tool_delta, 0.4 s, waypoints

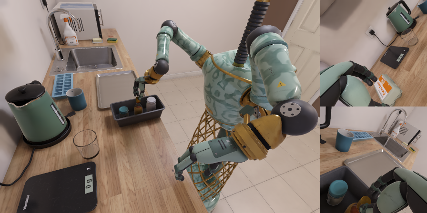R -82 431 595, -21 96 -16, -56 2 83, 22, tips 13 19 105, 17 54 106, 4 54 105. L 89 316 168, -15 99 -5, 98 15 12, 49, tips 13 -8 105, 18 -69 106, 3 -70 105. Camera 563, 3 64 77, 100 -5 0

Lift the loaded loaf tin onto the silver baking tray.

R509538494510505511517t499494499i500511499m500511500 L530500533520498528482t500485498i500512499m500508499
